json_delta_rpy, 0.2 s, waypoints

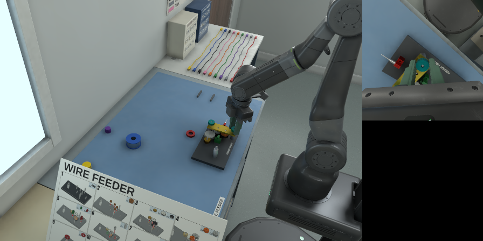R 364 -68 924, 0 0 -100, -70 71 0, 25. Base. Camera 253 843 1688, 26 -72 -64, -92 -39 7

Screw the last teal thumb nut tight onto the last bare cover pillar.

{"arm": {"rotation": {"roll": 0.0, "pitch": 0.0, "yaw": -22.5}, "grip": 0.29}, "base": {"forward": 0.0, "left": -0.1, "turn_left": 0.0}}
